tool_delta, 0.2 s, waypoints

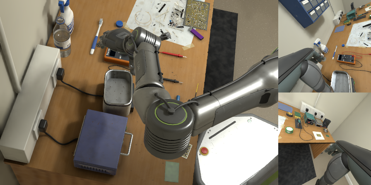R 782 1196 1545, 0 100 0, -57 0 82, 114, tips 18 -13 147, 25 124 148, 5 125 149, -15 125 145, -33 123 122. L 62 1128 784, 0 100 0, 57 0 -82, 114, tips 18 13 147, 25 -124 148, 5 -124 149, -15 -125 145, -33 -123 122. Camera 1391, 9 86 50, 99 -11 0

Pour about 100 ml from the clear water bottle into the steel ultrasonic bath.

R500500513 L500500513500500500500
